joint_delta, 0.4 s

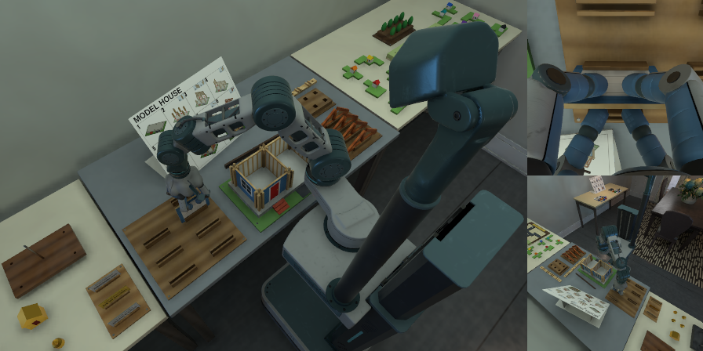R joints 12 -68 30 94 0 57 10, 459 311 904, 0 0 -100, 70 72 0, 27, tips 0 -23 157, 23 0 157, 0 23 158, -23 0 158. Torso joints 573. Base. Camera -103 470 1819, 44 -36 -82, -64 -77 0

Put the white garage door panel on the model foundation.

R500500502501500496505490t500506500i495500500m500495500r507500500 B500500500
